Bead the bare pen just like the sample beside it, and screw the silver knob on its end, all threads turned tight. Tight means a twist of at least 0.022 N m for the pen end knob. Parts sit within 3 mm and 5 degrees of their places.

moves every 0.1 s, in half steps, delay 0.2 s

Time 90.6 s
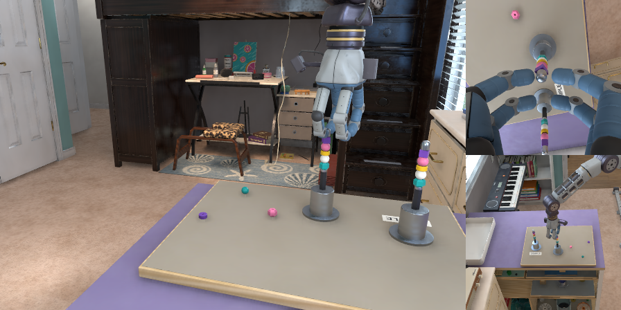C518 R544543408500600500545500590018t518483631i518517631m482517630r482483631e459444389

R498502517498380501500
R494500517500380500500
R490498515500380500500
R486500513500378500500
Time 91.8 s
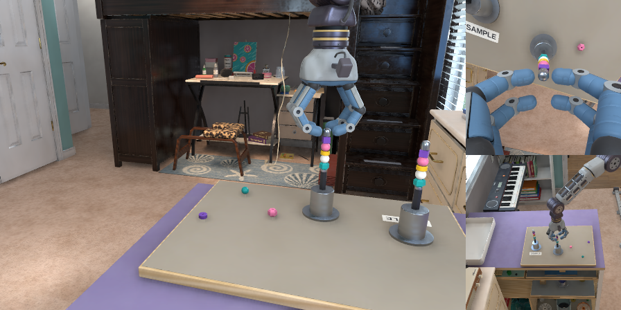C518 R540543414500600500400500493018t518483631i518517631m482517630r482483631e457441392

hold
Rt500504500i500496500m500496500r500504500
Rt500505500i500495500m500495500r500505500
Ri500495500r500505500
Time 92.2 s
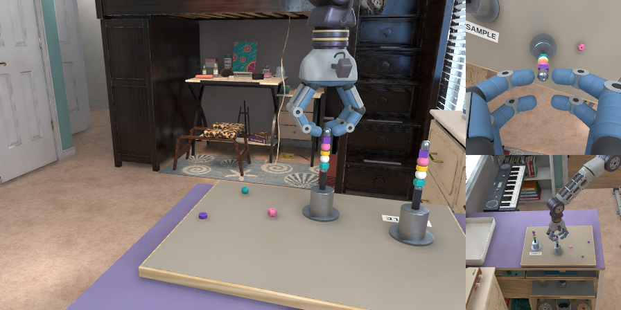C518 R540543414501600500400501493018t518483630i518517631m482517630r482483631e457440392

Rt500504500i500495500m500495500r500505500
Rt500498500i500499500m500495500r500505500
Rm500495500r500505500
Ri500501500m500495500r500505500
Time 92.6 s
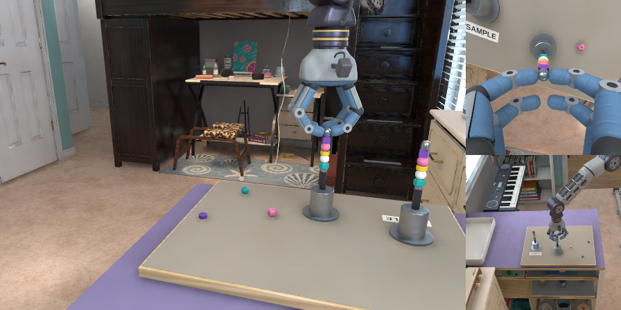C518 R540543414501600500400501493009t518488631i518513631m482511631r482490631e457440392

Rm500495500r500505500
Rt500503499i500496498m500498498r500502498
Rt500506498i500492496m500495496r500505496
Rt500503500i500498499m500497499r500502499
Rt500502499i500498499m500497499r500503499
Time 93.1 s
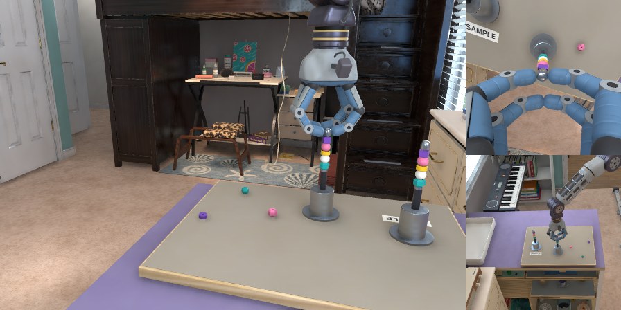C518 R540543414501600500400501493011t518486630i518513631m482507631r482494631e457440392

Rt500503499i500495498m500494498r500506498
Rt500505497i500491496m500491495r500509495
R506500499500530500500
R513500499500574500500t500506497m500491495r500510495
R519500496500608500500
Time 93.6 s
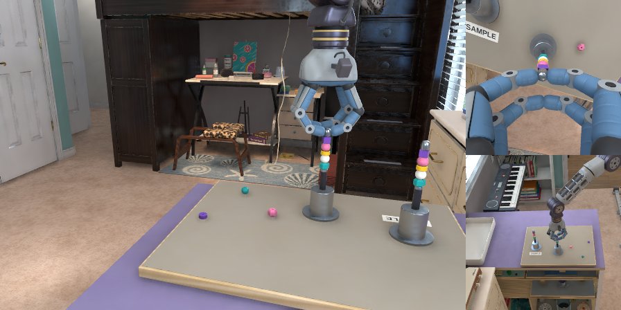C518 R540543414501600500400501494008t518488630i518511630m482506630r482494631e457440392

R517500493500620500500
R516500488500622500500
R514500487500620500500
R510500485500620500500
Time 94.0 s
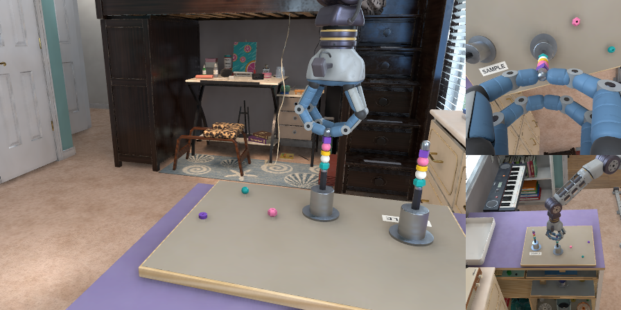C518 R543543413500600500429500570007t518488631i518511631m482506631r482495631e459445391

R506500483499620498500
R502500480499622498500
R498500480502622499500
R496500481502622499500
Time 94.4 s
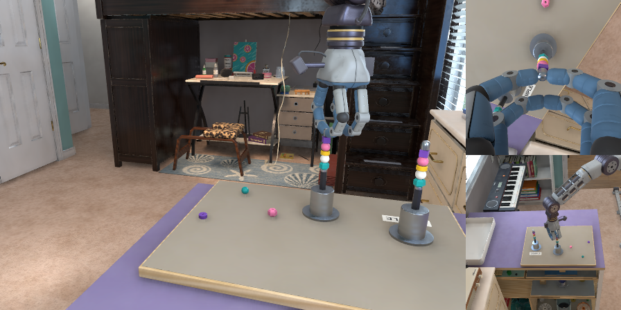C518 R545543410500600499494501600007t518488631i518511630m482506631r482495631e459446390

R491500484500620500500
R487500486500620500500
R484500489500620500500
R483500491500622500500
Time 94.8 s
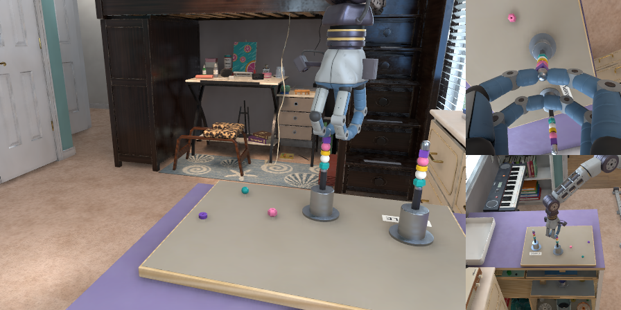C518 R544543407500600500571500571007t518488631i518511631m482506631r482495631e459444388

R482502497500622500500
R481500499500620500500
R480500505500620500500
R482500508500622500500
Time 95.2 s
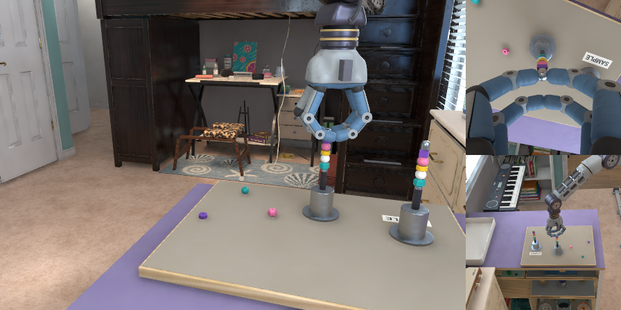C518 R540543405500600500599500484007t518488631i518511631m482506631r482495631e457438387

R484500512500622500500
R488500514500620500500
R491500517500620500500
R495502519500622500500
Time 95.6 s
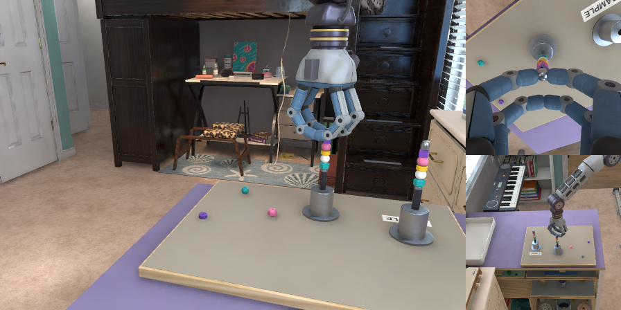C518 R537543407500600500562500421007t518488631i518511631m482506631r482495631e456435388

R498502520500622500500
R501500518500620500500
R506500518500620500500
R510500517500622500500
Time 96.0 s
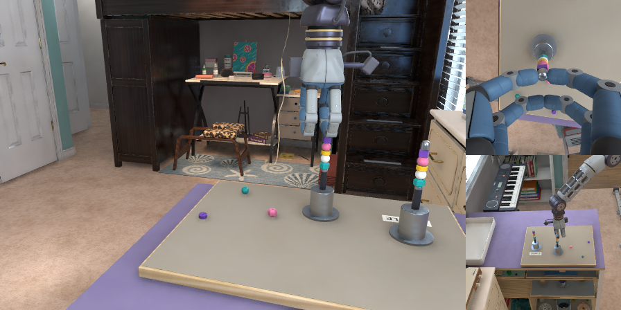C518 R536543411500600500472500404007t518488631i518511631m482506631r482495631e455435391

R514502515499622498500
R512502509499592498500
R506500503500546500500
hold
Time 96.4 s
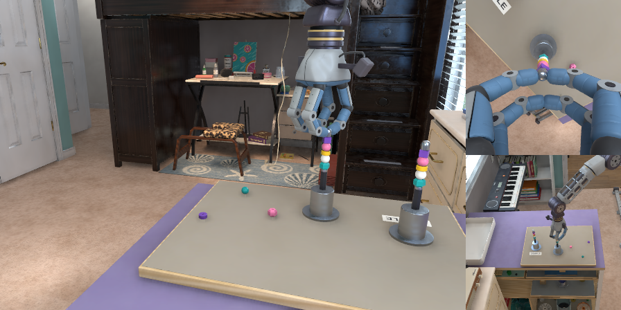C518 R538543414501600499415500447007t518488631i518511630m482506631r482495631e456438392

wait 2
Rt500504497i500494497m500493496r500507496
Rt500501499i500498499m500498499r500502499
Rt500499500i500501500m500501500r500499500
hold
Rt500499500i500501500m500501500r500499500
Rt500499500i500501500
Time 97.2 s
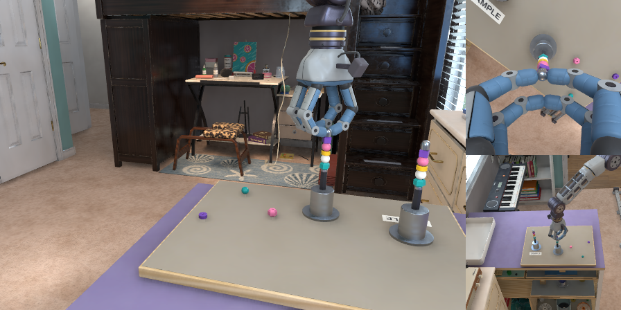C518 R538543414500600500410500456011t518486631i518513631m482508631r482493631e456439392

Rt500496500i500503500m500503500r500497500
Rt500494500i500507500m500508500r500492500
Rt500496500i500505500m500509500r500490500
Rt500499500i500503500r500492500
Rt500502500i500499500
hold
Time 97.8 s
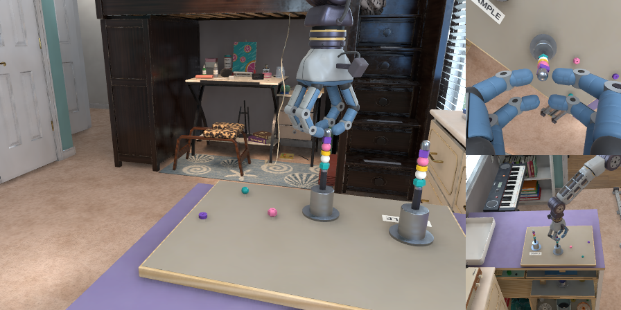C518 R538543414500600500410500456021t518481631i518518631m482515631r482486631e456439392

R497500499500490500500
R494500497500450500500
R489500490500406500500r500500499
R489500485500384500500
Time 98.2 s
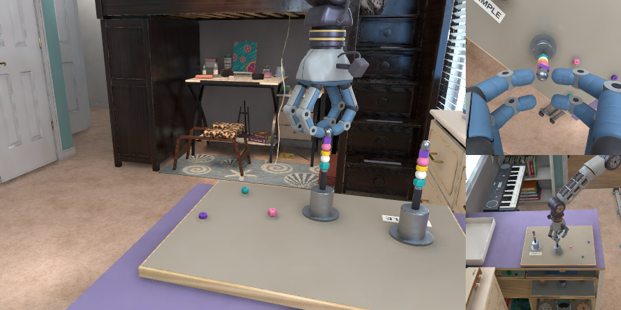C518 R538543414500600500413500451018t518483631i518517631m482517631r482483631e456439392

R490500483500380500500
R494500482500378500500
R498500480500378500500
R502500480500380500500
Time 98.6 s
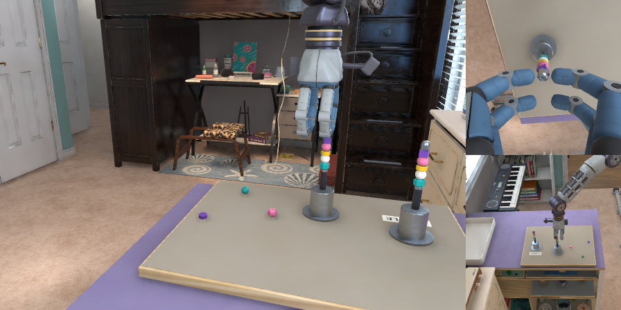C518 R536543411501600500473500404018t518483631i518517631m482517631r482483631e455435391

R506500483500380500500
R511500484498378501500
R512500486498378501500
R515500489500378500500
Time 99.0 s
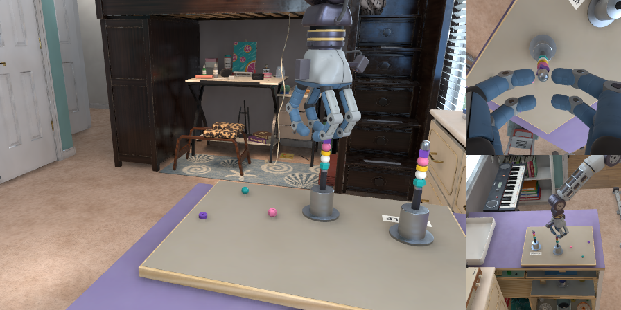C518 R537543407501600500554500416018t518483631i518517631m482517631r482483630e456434389

R517500493501380502500
R519500496498380501500
R519500501500380500500
R519500505500378500500
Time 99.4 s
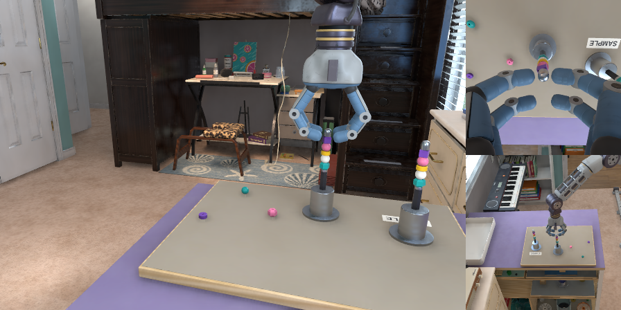C518 R540543405500600500599500485018t518483631i518517631m482517631r482483630e457437387

R518500508500378500500
R516500511500378500500
R511500515498380501500
R508502518500380500500
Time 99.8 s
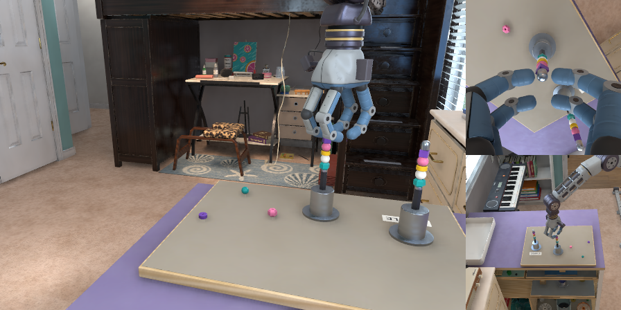C518 R543543406501600500577499564018t518483631i518517631m482517631r482483630e458442388

R505500520500378500500
R502500520500378500500
R498500520500380500500
R494500517500380500500
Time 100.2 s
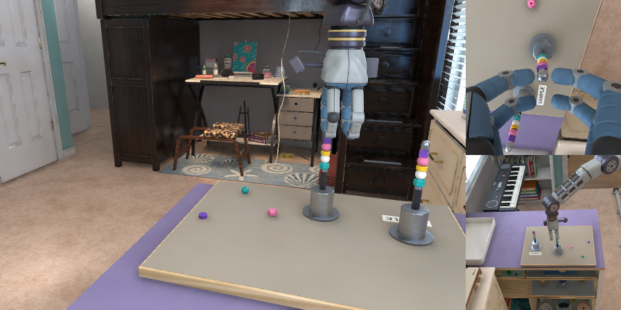C518 R545543410501600500503500600018t518483631i518517631m482517631r482483630e459446389

R490500515500380500500
R486498513500378500500
R484500509498378501500
R481502507498378501500
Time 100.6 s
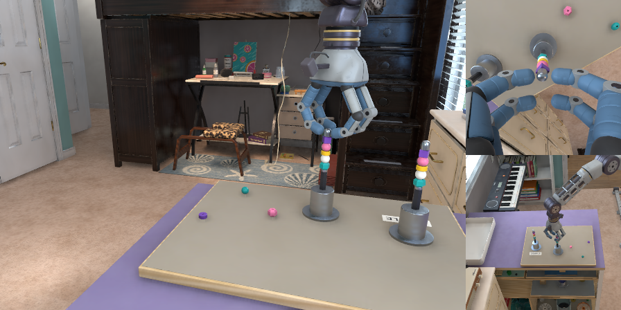C518 R544543413501600500428500569018t518483631i518517631m482517631r482483630e459445391

R481500504500390500500
R489498502500432500500
R497500499500474500500
hold
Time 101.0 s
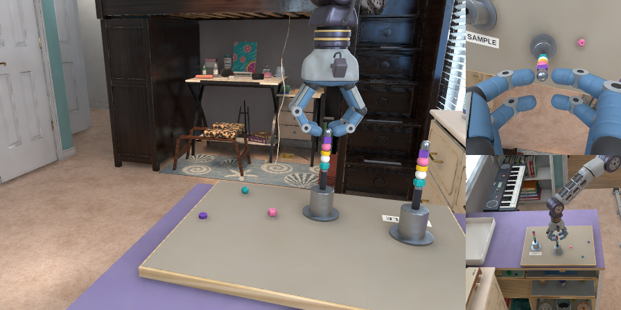C518 R540543414501600500400501497018t518483631i518517631m482517631r482483630e457441392

R499500498500500500500
R500500500m500499499
Rt500504500i500496500m500495499r500504500
Rt500505500i500495500m500494500r500505500
Ri500495500m500495500
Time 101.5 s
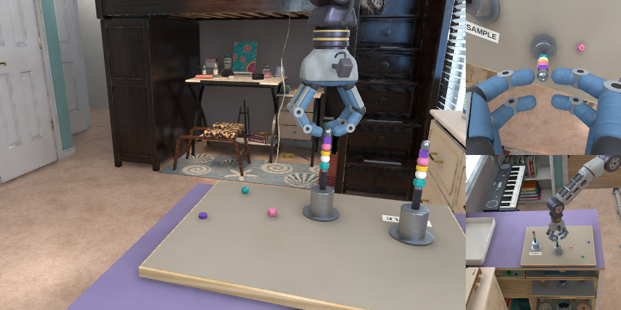C518 R540543414501600500400501493018t518483631i518517631m482517631r482483630e457441392

Rt500504500i500495500m500495500r500505500
Rt500498500i500500499m500495500r500505500
Ri500500499m500495500r500505500
Rt500498499m500495500r500505500
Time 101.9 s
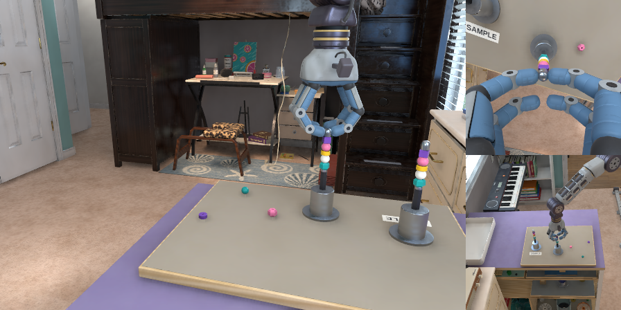C518 R540543414501600500400501493009t518488631i518513631m482511631r482489631e457441392

Rm500496500r500505500
Rt500503499i500497499m500498499r500502499
Rt500506498i500493497m500495496r500505496
Rt500507497i500490495m500492494r500507494
hold
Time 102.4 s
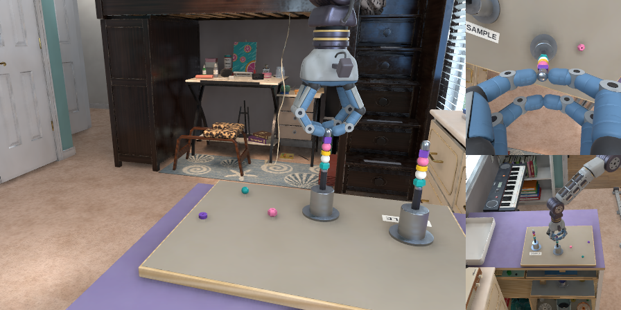C518 R540543414501600500400501493010t518487630i518513630m482506631r482493631e457441392

R504500500500528500500t500506497i500491496m500492496r500507496
R512500500500574500500
R517500497500608500500
R518500494500620500500
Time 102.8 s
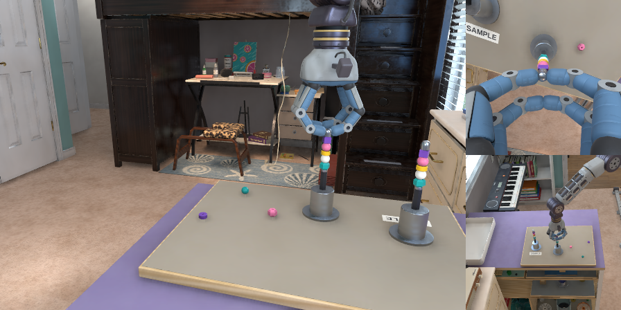C518 R540543414501600500400501499007t518488630i518511630m482506630r482494629e457441392

R516500491502622499500
R512500488501620497500
R509500483499620498500
R506502483500620500500
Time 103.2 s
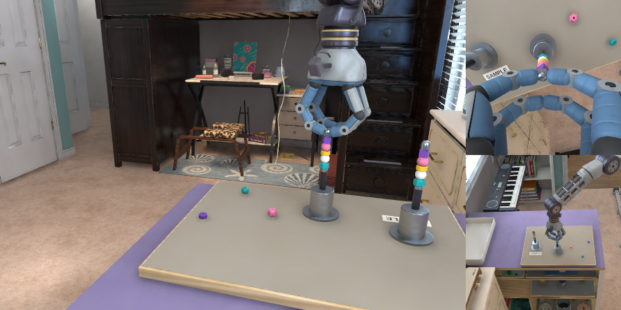C518 R544543413500600500437500577007t518488631i518511630m482505630r482494630e459445391

R502502480500622500500
R500500479500622500500
R495500480500622500500
R490502483502620499500
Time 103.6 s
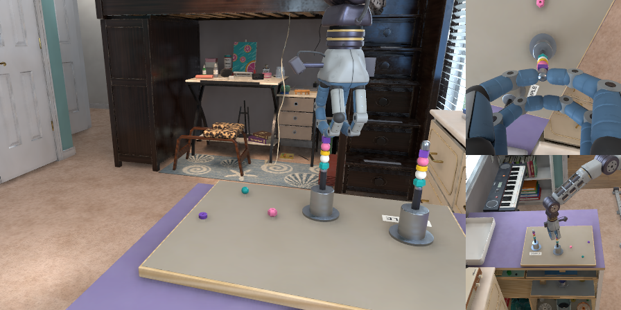C518 R545543410500600500505500600007t518488630i518511630m482505630r482494630e459446390

R486502488502620499500
R484500489500620500500
R483500491500622500500
R481500495500622500500
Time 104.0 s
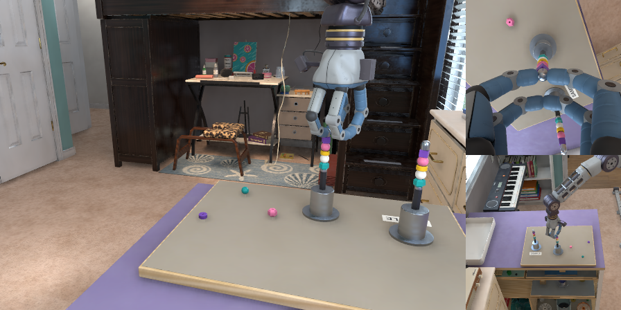C518 R543543406501600500584499554007t518488630i518511630m482505630r482494630e458441387

R479500500500622500500
R480502505500620500500
R482502508500620500500
R484500512500620500500
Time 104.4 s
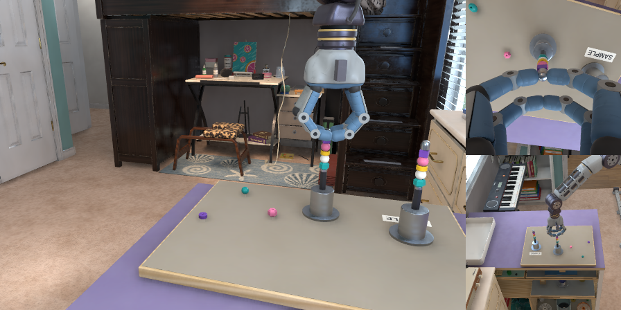C518 R539543405501600500596499473007t518488630i518511630m482505630r482494630e457436388

R488500514500622500500
R490502518500622500500
R494502517500620500500
R498500520500620500500
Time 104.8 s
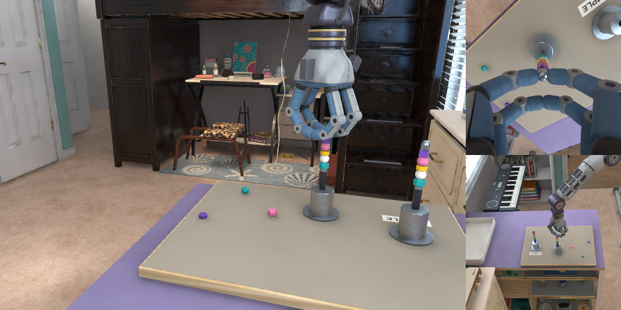C518 R536543408501600500544500410007t518488630i518511630m482505630r482494630e455434389

R502500520500622500500
R507502519500622500500
R510502517500620500500
R514502515500620500500
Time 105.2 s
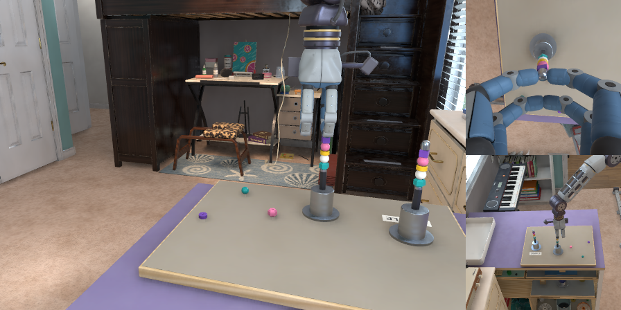C518 R536543412501600500462500407007t518488631i518511630m482505630r482494630e455436391

R511500510500592500500
R506500503502546499500
R500500500500512500500
R500500500500502500500
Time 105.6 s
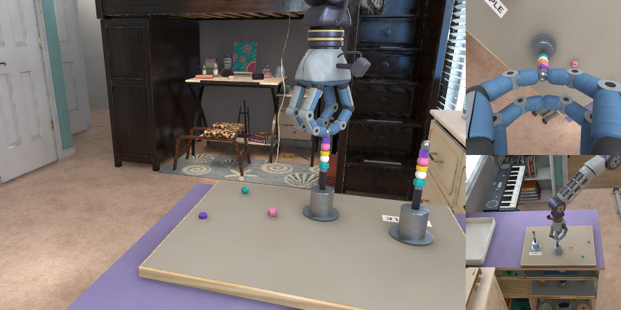C518 R538543414500600500413500451007t518488630i518511630m482505630r482494630e456438392

hold
hold
Rt500504498i500494497m500495497r500505497
Rt500501499i500498499m500498499r500502499
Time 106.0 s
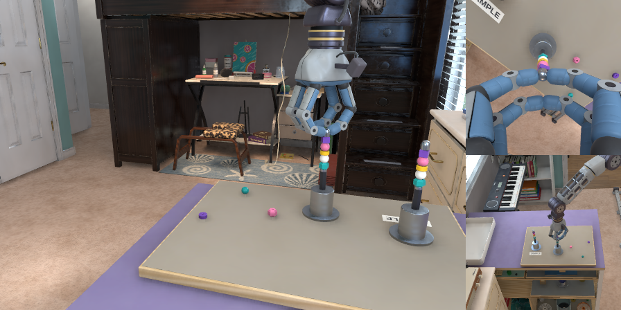C518 R538543414500600500410500456008t518488631i518512630m482506630r482493630e456438392

Rt500499500i500501500m500501500r500499500
hold
Rt500499500i500501500m500501500r500499500
Rt500499500i500501500m500501500r500499500
Rt500496500i500503500m500503500r500497500
Rt500494500i500507500m500508500r500492500
Rt500496500i500505500m500509500r500492500
Rt500499500i500502500
Rt500501500i500499500
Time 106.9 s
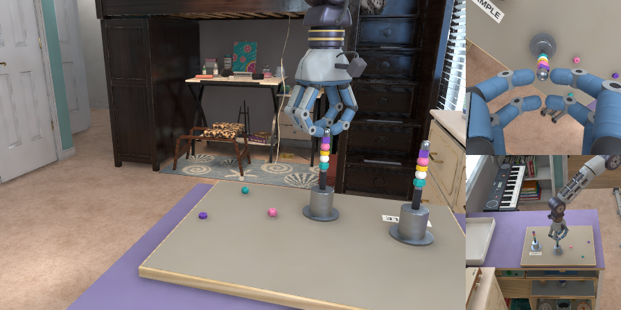C518 R538543414500600500410500456020t518481631i518518631m482513630r482486630e456438392

Rm500502500
R499500498500488500500t500501500
R493500495500446500500
R488500488500404500500
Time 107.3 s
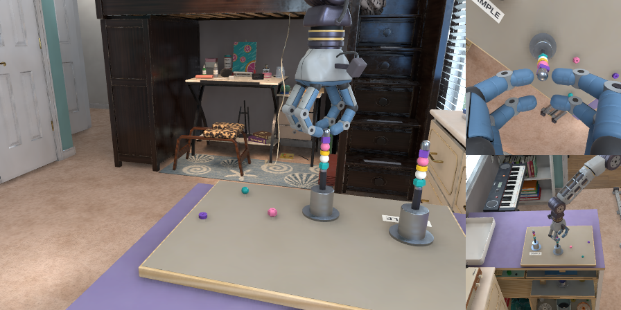C518 R538543414500600500411500454019t518482631i518517631m482517630r482483630e456438392

R486500485500382500500
R492500482500376500500
R494500482500374500500
R498500480500376500500
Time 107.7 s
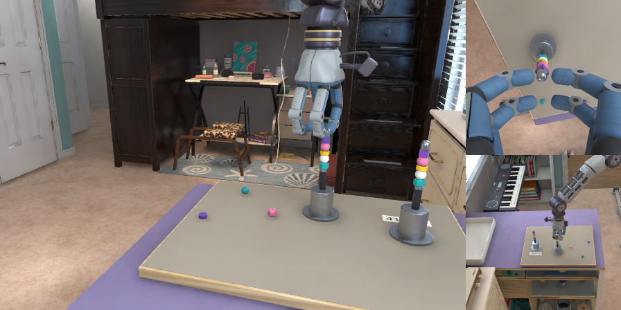C518 R536543411501600500466500406018t518483631i518517631m482517630r482483630e455435391

R502500480500376500500
R507500480498376501500
R510500482498374501500
R515498486500374500500
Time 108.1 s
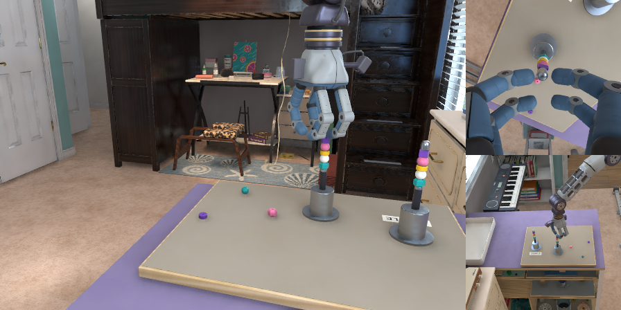C518 R536543408501600500540500408018t518483631i518517631m482517630r482483630e455434389

R519500489500376500500
R519502493500376500500
R520500498498376501500
R520498502498376501500
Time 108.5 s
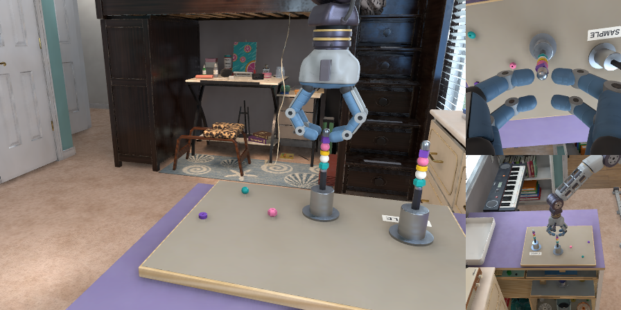C518 R539543405501600500598499482018t518483631i518517631m482517630r482483630e457437387

R518500508500376500500
R516502511501374502500
R514500515500374500500
R510500517500386500500
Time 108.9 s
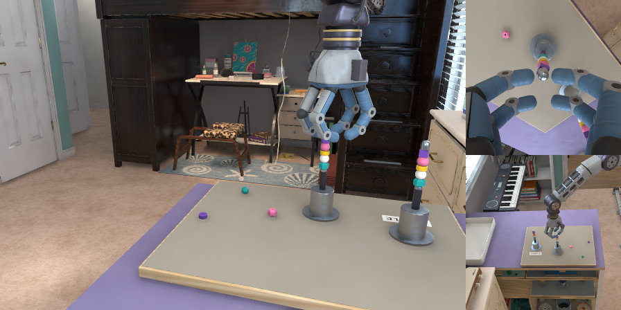C518 R543543406501600500577500563018t518483631i518517631m482517630r482483630e458442388

R506498510500428500500
hold
hold
hold
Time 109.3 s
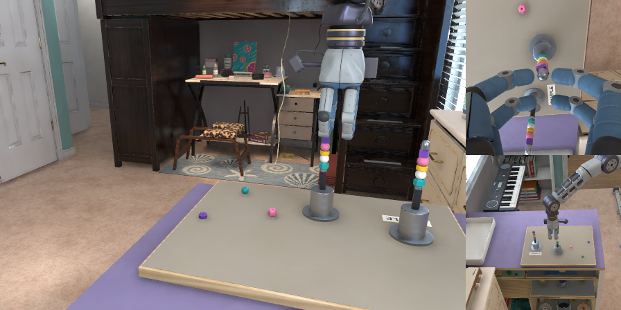C518 R544543408500600500534500594018t518483631i518517631m482517630r482483630e459444389

Rt500502500i500498500m500498500r500502500
Rt500505500i500495500m500495500r500504500
hold
Rt500504500i500495500m500495500r500504500
Rt500504500i500495500m500495500r500504501
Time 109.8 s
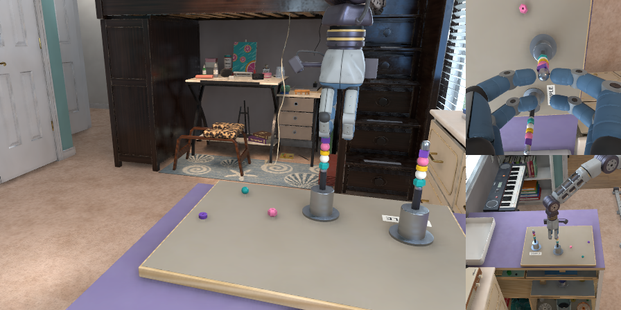C518 R544543408500600500534500594013t518486631i518515631m482514631r482486630e459445389

Rt500498499i500500499m500495500r500504500
Rt500498499i500500499m500495500r500505500
Rm500495500r500505500
Rm500496500r500505500
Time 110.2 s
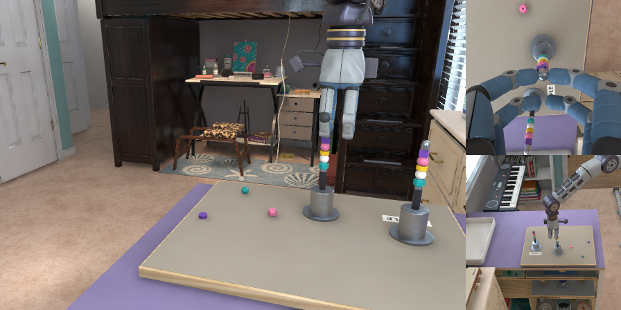C518 R544543408500600500534500594011t518486631i518513631m482508631r482491630e459445389

Rt500503499i500496498m500497498r500503498
Rt500508497i500490495m500491494r500509494
Rt500512494i500484491m500485489r500514489
Rt500511494i500484491r500515490
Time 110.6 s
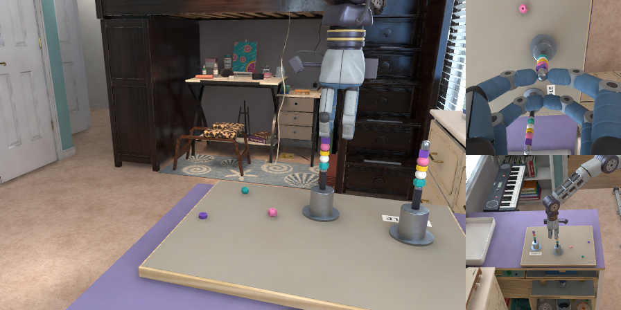C518 R544543408500600500534500594010t518486630i518512630m482506631r482493631e459445389

Rt500511494i500483491m500485490
Ri500483490
hold
hold
R499500498500514500500
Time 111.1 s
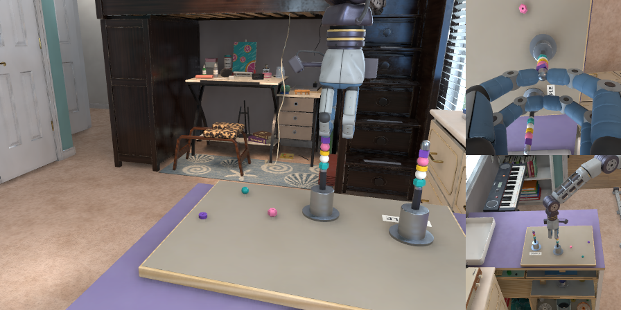C518 R544543408500600500534500594007t518489630i518511630m482505630r482494630e459444389

R498500497500530500500
R496500493500548500500
R495500491500560500500
R492500491500570500500
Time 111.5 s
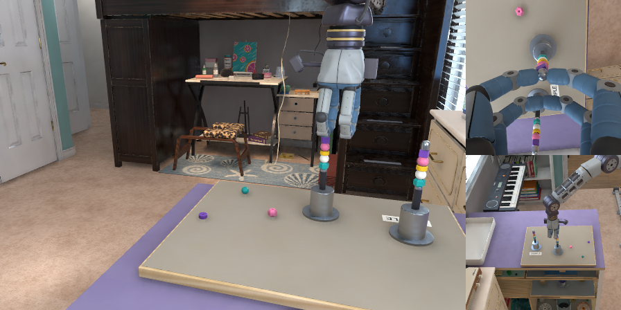C518 R544543408500600500551500586007t518489630i518511630m482505630r482494630e459444389

R490500492500576500500
R489500493500580500500
R489500493500582500500
R488500495500582500500
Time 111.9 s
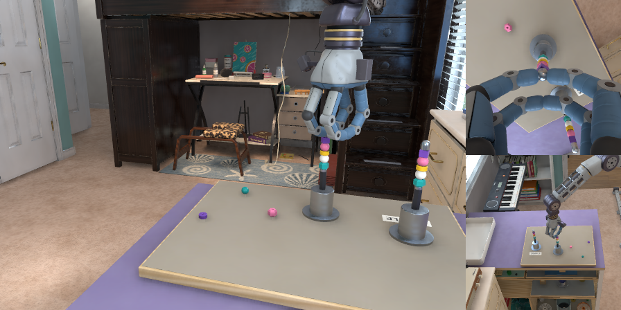C518 R542543406501600500587499549007t518489630i518511630m482505630r482494630e458441388

R486500496500582500500
R486500499500582500500
R487500501500582500500
R486500504500582500500
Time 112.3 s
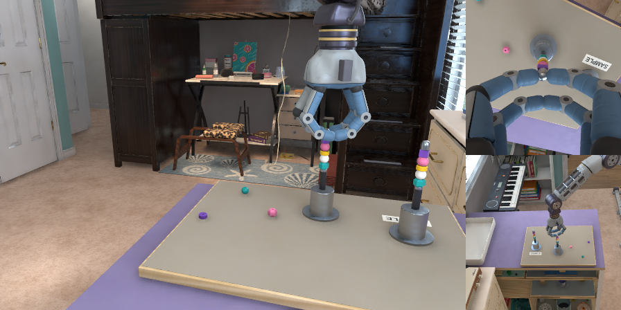C518 R540543405501600500600499494007t518489630i518511630m482505630r482494630e457437387

R487500505500582500500
R488500507500582500500
R491500508500582500500
R490500511500582500500
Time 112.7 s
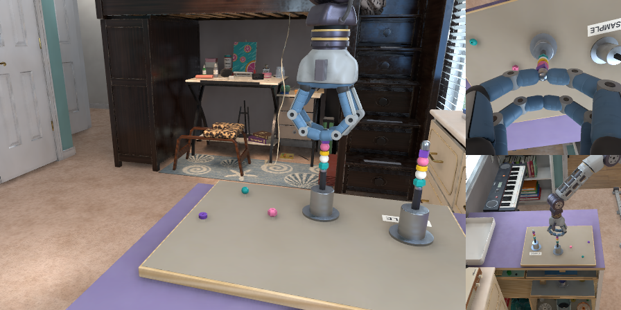C518 R537543406501600500581499441007t518489630i518511630m482505630r482494630e456435388

R493500511500582500500
R494500513500580500500
R495500512500582500500
R496500514500582500500
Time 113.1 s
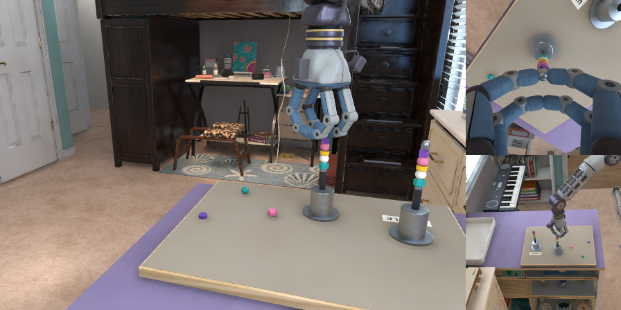C518 R536543408501600499536499407007t518489630i518511630m482505630r482494630e455434389

R498500513500582500500
R501500513502582499500
R504500514502582499500
R505500513500582500500
